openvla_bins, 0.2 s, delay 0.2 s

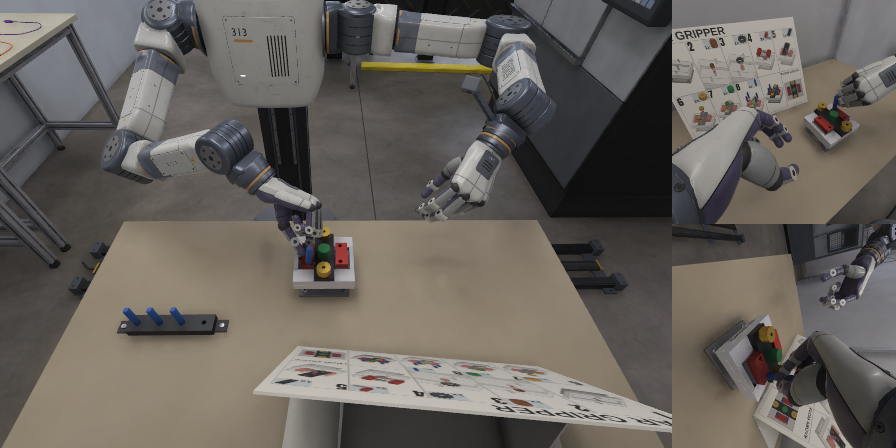R -57 44 627, 13 97 20, 98 -15 12, 0, tips 10 39 123, 18 47 123, 7 43 69, -10 41 61, -21 39 55. L 168 -41 634, -57 44 69, 24 -72 65, 32, tips 15 -23 124, 24 -71 125, 6 -71 125, -10 -40 66, -21 -39 59. Camera 607, 1 -67 -74

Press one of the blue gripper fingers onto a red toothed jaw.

128 127 126 128 128 128 0 130 149 117 132 111 117 128 128 125 128 128 125 128 128 126 128 128 128 128 128 128 86 128 128 128 128 128 128 128 128 128 128 128 128 128 128 128
